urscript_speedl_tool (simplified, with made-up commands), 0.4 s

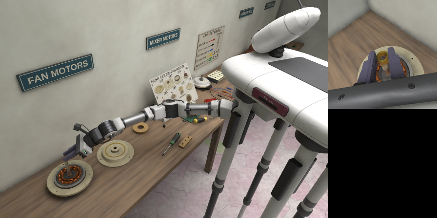R -399 748 678, -81 53 -24, -29 0 96, 21. Base. Camera 919, 3 57 82, 100 -5 0

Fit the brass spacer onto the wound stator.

speedl(in_tool([-0.014, -0.012, 0.020, 0.00, 0.00, 0.00]), a=5)
rq_move(255)
set_base([0.000, 0.000, 0.000])
